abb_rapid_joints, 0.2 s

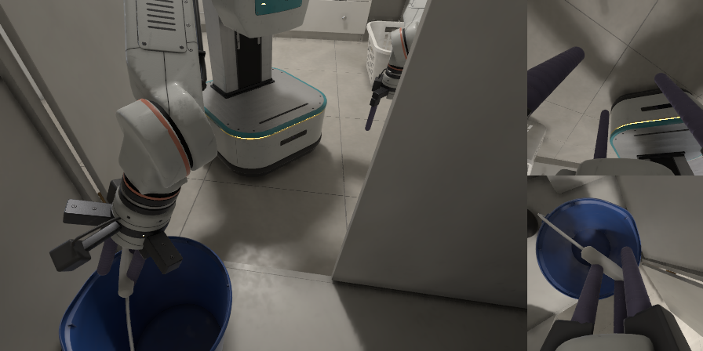R joints 119 30 -8 57 -21 -70 32, 640 -695 475, -16 -44 -88, -32 -82 47, 30. L joints 112 29 40 112 81 56 -123, 513 133 346, 0 0 -100, 0 -100 0, 116. Torso joints 290. Camera 927 -647 862, -58 42 -69, 59 81 0
T_ROB_R: MoveAbsJ [118.7,29.7,-8.3,57.0,-21.4,-69.5,31.6], vmax, fine, tool0;
T_ROB_R: g_MoveTo 30.4;
T_ROB_L: MoveAbsJ [112.1,28.7,40.1,112.0,81.5,55.7,-122.5], vmax, fine, tool0;
T_ROB_L: g_MoveTo 116.0;
Set_torso [290.1];

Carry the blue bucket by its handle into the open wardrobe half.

T_ROB_R: MoveAbsJ [117.8,30.6,-6.3,56.5,-23.1,-69.8,32.6], vmax, fine, tool0;
T_ROB_R: g_MoveTo 20.8;
T_ROB_L: MoveAbsJ [112.2,28.7,40.1,112.0,81.5,55.7,-122.6], vmax, fine, tool0;
